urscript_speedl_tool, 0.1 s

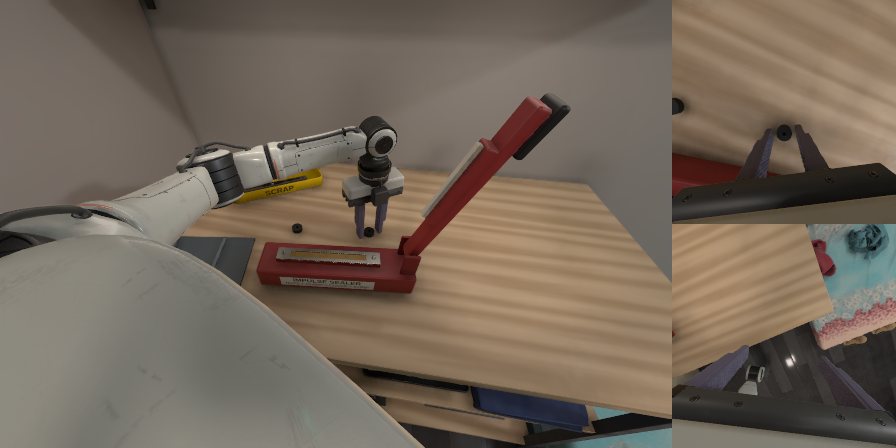R 518 271 69, 0 100 0, 77 0 -64, 128. L 87 496 460, 4 100 0, 94 -3 33, 41. Base. Head 40 46. Camera 517, 0 72 70, 100 0 0

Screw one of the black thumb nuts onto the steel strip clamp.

speedl(in_tool([0.000, 0.000, 0.000, 0.00, 0.00, 0.00]), a=5) # right
rq_move(0) # right
speedl(in_tool([0.000, 0.000, 0.000, 0.00, 0.00, 0.00]), a=5) # left
rq_move(173) # left
set_base([0.000, 0.000, 0.00])
set_head([0.00, 0.00])
